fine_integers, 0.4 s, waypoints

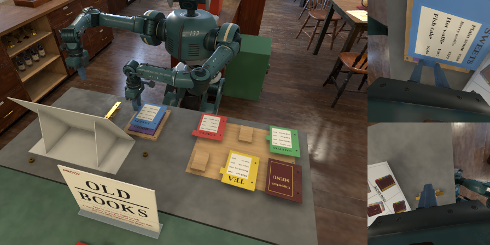R 467 -370 173, -1 0 -100, -99 -14 1, 0. L 428 -102 57, 0 0 -100, 99 14 0, 29. Base. Camera 1203 509 820, -67 -31 -67, -42 91 1
46680,-37017,17275,23725,-20517,-94,0,42804,-10227,5744,-20545,-23729,39,2877,0,0,0

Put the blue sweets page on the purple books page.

46677,-37006,17278,23743,-20516,-129,0,42955,-10681,5750,-20564,-23780,-10,0,-5,3,0
